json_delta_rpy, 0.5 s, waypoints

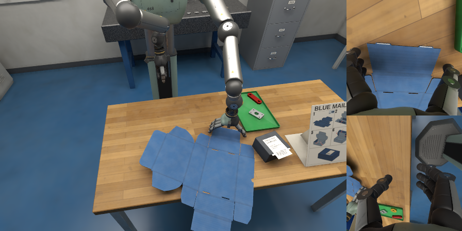R 257 -36 164, 21 0 -98, -98 0 -21, 54, tips 0 -37 145, 23 35 146, 0 35 147, -23 35 146. L 639 257 11, 0 0 -100, 47 88 1, 126, tips 0 94 133, 23 -92 135, 0 -92 135, -23 -92 135. Base. Camera 1257 -118 869, -68 9 -72, 18 98 -4

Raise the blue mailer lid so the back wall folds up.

{"right": {"position": {"x": 0.2, "y": 0.1, "z": -0.1}, "grip": 0.44, "thumb": {"thumb_x": 0.0, "thumb_y": -0.9, "thumb_z": -0.3}, "index": {"index_x": 0.0, "index_y": 0.4, "index_z": 0.0}, "middle": {"middle_x": 0.0, "middle_y": 0.4, "middle_z": 0.0}, "ring": {"ring_x": 0.0, "ring_y": 0.4, "ring_z": 0.0}}, "left": {"position": {"x": 1.2, "y": -0.3, "z": -4.7}, "rotation": {"roll": 0.1, "pitch": -0.1, "yaw": 0.0}, "thumb": {"thumb_x": 0.0, "thumb_y": -4.0, "thumb_z": 3.0}, "index": {"index_x": 0.0, "index_y": 2.0, "index_z": 1.0}, "middle": {"middle_x": 0.0, "middle_y": 2.0, "middle_z": 1.0}, "ring": {"ring_x": 0.0, "ring_y": 2.0, "ring_z": 1.0}}, "base": {"forward": -0.2, "left": 0.0, "turn_left": 0.0}}
